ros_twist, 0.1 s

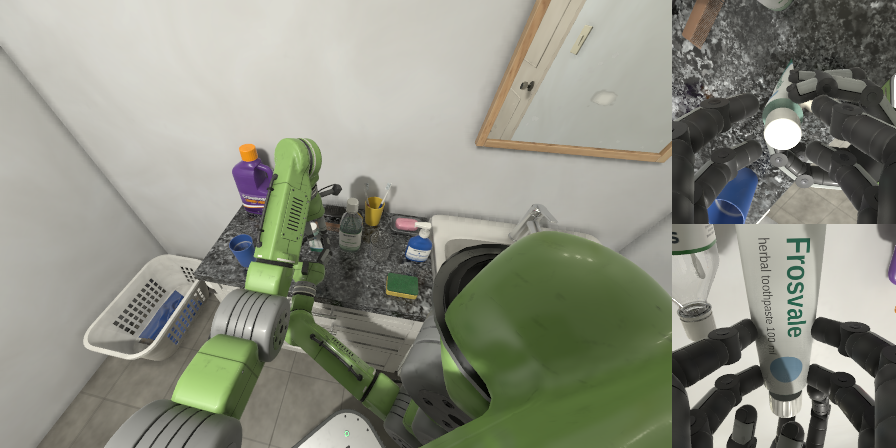R 541 -262 968, 75 -63 20, 64 76 -2, 32, tips 19 -23 146, 18 25 146, -18 22 146, -18 -21 146. L 538 -259 1017, 15 -14 -98, -96 21 -18, 34, tips 18 25 147, 18 -25 147, -18 -24 146, -18 24 147. Camera 101 -47 1518, 58 -39 -71, -56 -83 0

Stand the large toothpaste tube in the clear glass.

right_twist: {linear: {x: 0.000, y: 0.000, z: 0.000}, angular: {x: 0.00, y: 0.00, z: 0.00}}
right_gripper: {position: 0.018}
right_thumb: {thumb_x: 0.000, thumb_y: 0.000, thumb_z: 0.000}
right_index: {index_x: 0.000, index_y: 0.000, index_z: 0.000}
right_middle: {middle_x: 0.000, middle_y: 0.000, middle_z: 0.000}
right_ring: {ring_x: 0.000, ring_y: 0.000, ring_z: 0.000}
left_twist: {linear: {x: 0.000, y: 0.000, z: 0.000}, angular: {x: 0.00, y: 0.00, z: 0.00}}
left_gripper: {position: 0.036}
left_thumb: {thumb_x: 0.000, thumb_y: 0.000, thumb_z: 0.000}
left_index: {index_x: 0.000, index_y: 0.000, index_z: 0.000}
left_middle: {middle_x: 0.000, middle_y: 0.000, middle_z: 0.000}
left_ring: {ring_x: 0.000, ring_y: 0.000, ring_z: 0.000}
